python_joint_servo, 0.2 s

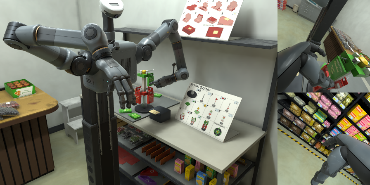R joints 1 122 16 124 100 -56 46, 525 -303 520, 0 0 -100, 100 0 0, 96, tips 17 -13 122, 29 106 123, 6 107 125, -18 107 121. L joints 5 124 -89 108 -45 80 74, -31 448 272, -91 -1 -41, -8 99 14, 50, tips 16 -1 123, 28 -91 125, 6 -44 70, -13 -40 64. Torso joints 858. Base. Camera 1100 -736 806, -70 63 -35, 67 74 -1
right.servo_j([0.020, 2.135, 0.274, 2.165, 1.745, -0.982, 0.802])
right.gripper.move(0.096)
right.move_thumb(0.017, -0.013, 0.122)
right.move_index(0.029, 0.106, 0.123)
right.move_middle(0.006, 0.107, 0.125)
right.move_ring(-0.018, 0.107, 0.121)
left.servo_j([0.084, 2.164, -1.557, 1.893, -0.787, 1.402, 1.287])
left.gripper.move(0.050)
left.move_thumb(0.016, -0.001, 0.123)
left.move_index(0.028, -0.091, 0.125)
left.move_middle(0.006, -0.044, 0.070)
left.move_ring(-0.013, -0.040, 0.064)
torso.move(0.858)
base.move(0.000, 0.000, 0.000)

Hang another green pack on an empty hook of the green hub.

right.servo_j([0.022, 2.132, 0.273, 2.166, 1.744, -0.984, 0.801])
left.servo_j([0.117, 2.180, -1.495, 1.896, -0.762, 1.470, 1.340])
left.move_middle(0.006, -0.043, 0.074)
left.move_ring(-0.013, -0.040, 0.067)
